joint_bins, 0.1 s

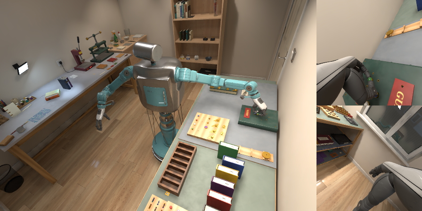R joints 25 53 -12 124 43 -86 34, 464 -326 128, 0 0 -100, 100 0 0, 96, tips 15 -12 123, 21 106 124, 4 106 125. L joints -45 35 83 79 65 -61 -14, 47 784 73, 2 3 -100, -58 -81 -4, 3, tips 18 -33 106, 19 -57 108, 7 -44 67. Torso joints 330. Base. Camera 1102 554 1014, -67 -38 -63, -37 92 -15

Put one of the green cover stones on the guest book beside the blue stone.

128 128 128 128 128 128 128 255 128 128 128 128 128 128 128 128 128 131 127 124 130 125 130 130 2 128 128 128 128 128 128 128 128 128 128 128 128 128
